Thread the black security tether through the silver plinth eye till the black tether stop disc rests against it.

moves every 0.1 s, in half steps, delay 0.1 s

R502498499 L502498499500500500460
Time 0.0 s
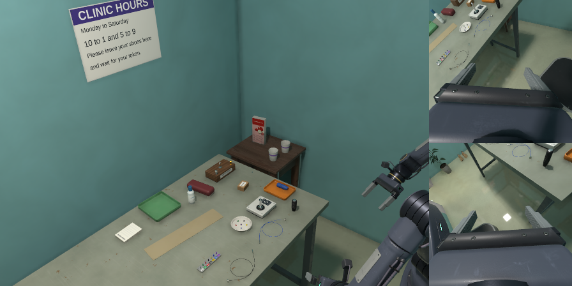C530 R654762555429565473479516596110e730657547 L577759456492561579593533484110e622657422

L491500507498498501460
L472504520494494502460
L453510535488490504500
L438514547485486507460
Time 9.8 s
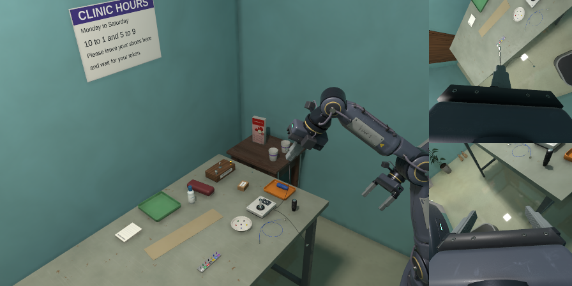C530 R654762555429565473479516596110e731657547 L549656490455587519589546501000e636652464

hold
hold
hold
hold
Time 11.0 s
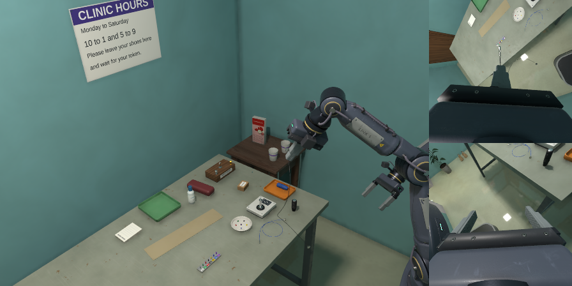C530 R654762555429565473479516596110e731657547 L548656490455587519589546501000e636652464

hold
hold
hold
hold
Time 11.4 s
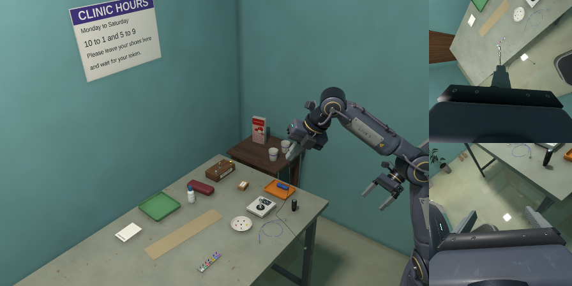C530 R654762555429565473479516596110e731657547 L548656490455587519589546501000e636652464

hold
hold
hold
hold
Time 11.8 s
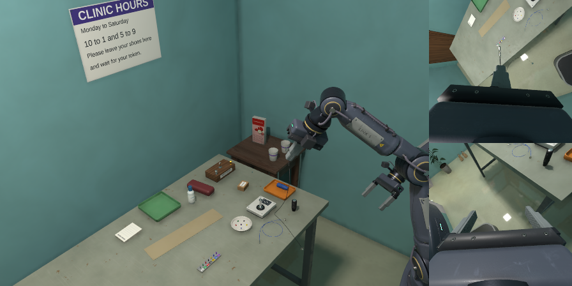C530 R654762555429565473479516596110e731657547 L548656490455587519589546501000e636652464

hold
hold
hold
hold
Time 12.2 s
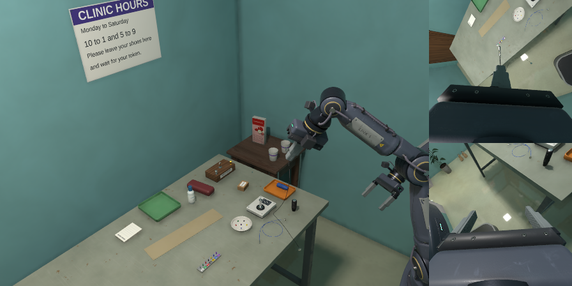C530 R654762555429565473479516596110e731657547 L548656490455587519589546501000e636652464

hold
hold
hold
hold
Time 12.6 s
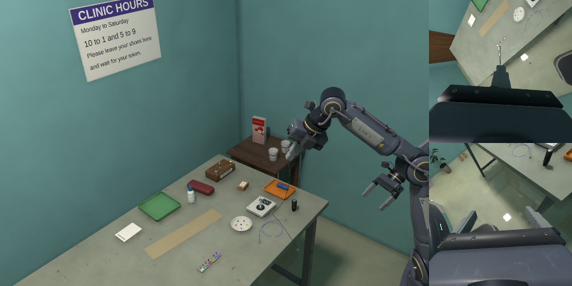C530 R654762555429565473479516596110e731657547 L548656490455587519589546501000e636652464

hold
hold
hold
hold
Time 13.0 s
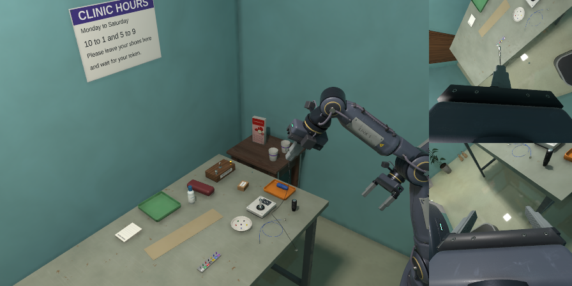C530 R654762555429565473479516596110e731657547 L548656490455587519589546501000e636652464

hold
hold
hold
hold
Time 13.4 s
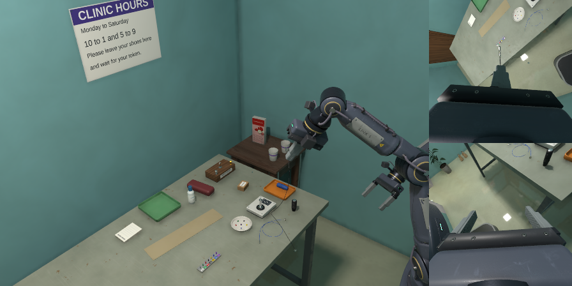C530 R654762555429565473479516596110e731657547 L548656490455587519589546501000e636652464

hold
hold
hold
hold
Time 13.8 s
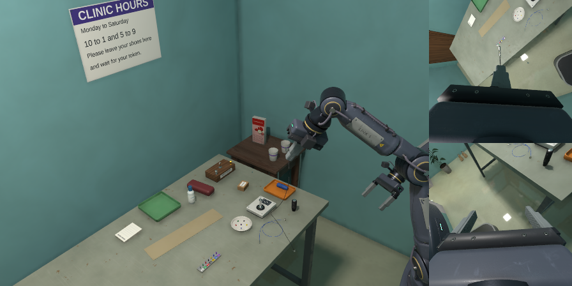C530 R654762555429565473479516596110e731657547 L548656490455587519589546501000e636652464

hold
hold
hold
hold
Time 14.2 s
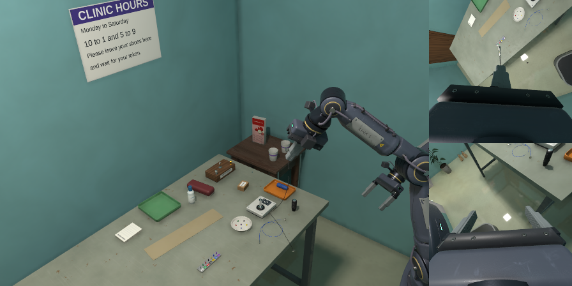C530 R654762555429565473479516596110e731657547 L548656490455587519589546501000e636652464

hold
hold
hold
hold
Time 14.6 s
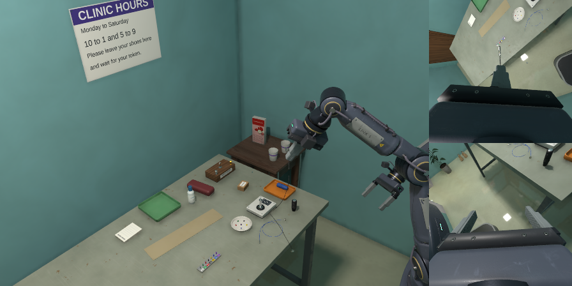C530 R654762555429565473479516596110e731657547 L548656490455587519589546501000e636652464

hold
hold
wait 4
B501499500
B503497501
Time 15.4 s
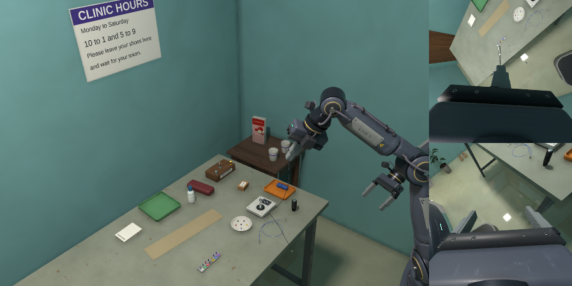C530 R654762555429565473479516596110e731657547 L548656490455587519589546501000e636652464

B504496501
B504496501
hold
B501499501
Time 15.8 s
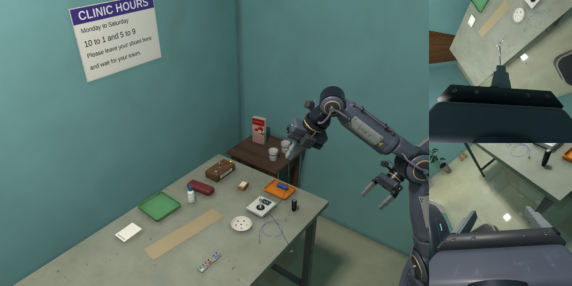C530 R654762557429565473478516596110e731657549 L549656492455587519589546501000e636652466

hold
B501499500
hold
B502499500
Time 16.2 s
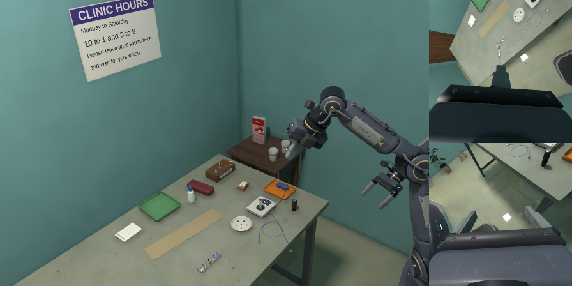C530 R654762557429565473478516596110e731657550 L549656492455587519589546501000e636652466

B502498501
hold
B501498500
B502498500
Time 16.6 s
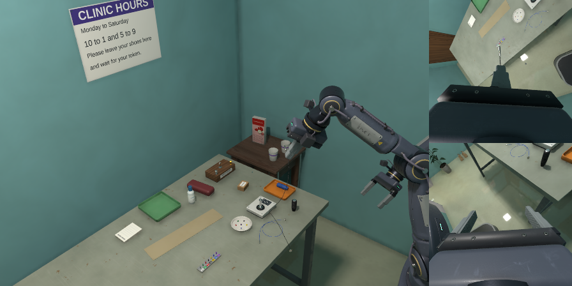C530 R654762558429565473478516596110e731657550 L549656493455587518589546501000e636652467

B503497501
B503497501
B503497501
B503497501
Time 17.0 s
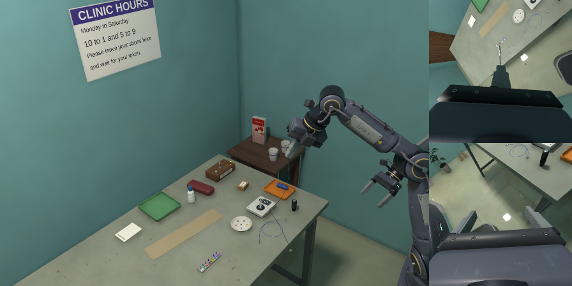C530 R654762559429565473478516596110e731657552 L549656494455587518589546501000e636652469

B503497501
B503497501
B504497501
B504496501
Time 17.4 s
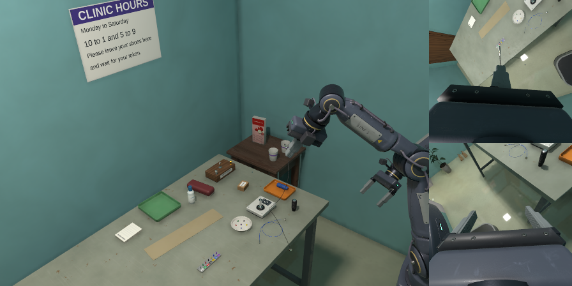C530 R654762561429565473478516596110e731657554 L549656495455587518589546501000e637652470

B504496501
B504496501
B504496501
B504496501
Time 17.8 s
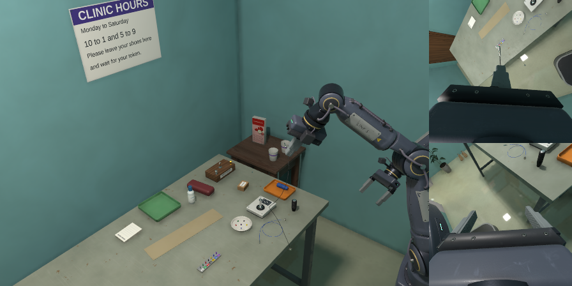C530 R654762563430565472478516596110e731657557 L549656497455587518589546502000e637652473

B504496501
B504496501
B504496501
B504496501
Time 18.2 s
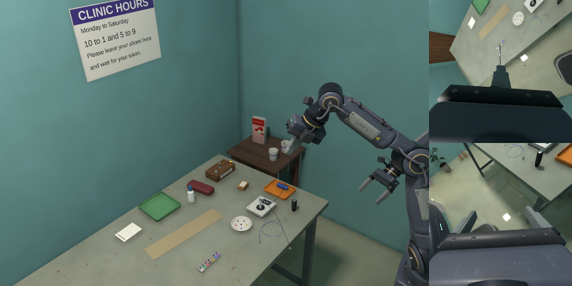C530 R654762565430565472477516596110e731657559 L549656499454587518589546502000e637652475

B504496501
B504496501
B504496501
B504496501
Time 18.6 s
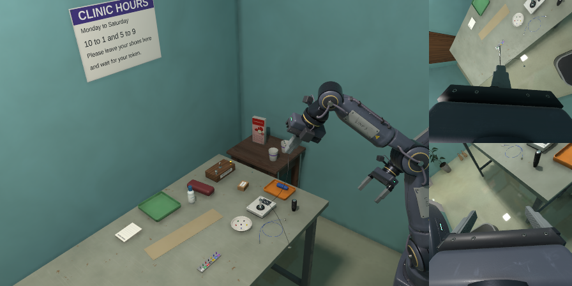C530 R654762567430565472477516596110e731657561 L550656501454587518589546502000e637652477

B504496501
B504497501
B503497501
B503497501
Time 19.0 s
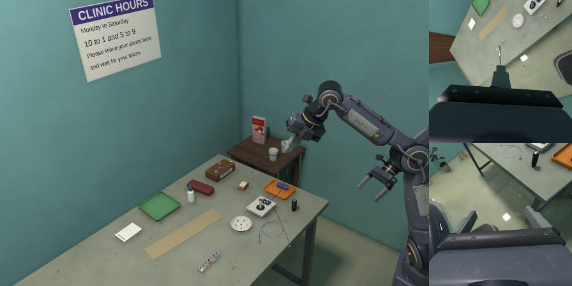C530 R654762569430565472477516596110e730657563 L550656503454587518589546502000e638652479

B503497501
B503497501
B503497500
B503497500
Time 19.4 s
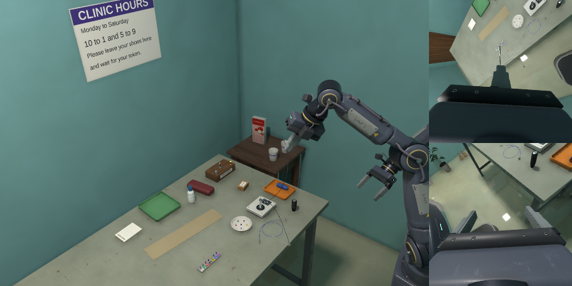C530 R654762571430565472476516596110e731657565 L550656504454587518589546503000e638652480

B502498501
B502498501
B502498500
hold
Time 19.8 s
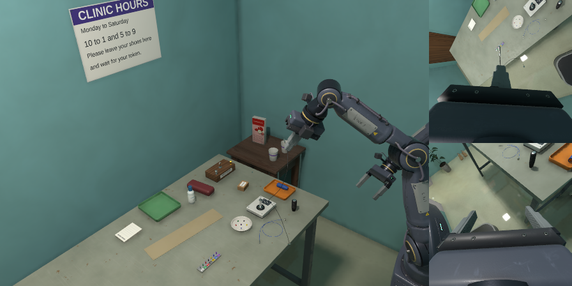C530 R654762572430565472476516596110e731657566 L550656505454587518589546503000e638652481

B501499501
hold
B501499500
hold
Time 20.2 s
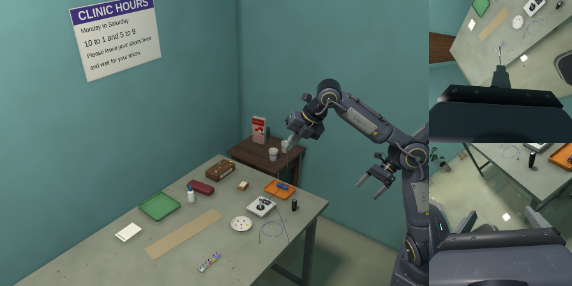C530 R654762573430565471476516596110e730657567 L550656505454587518589546503000e638652482

hold
B501499501
B503497501
B504496501
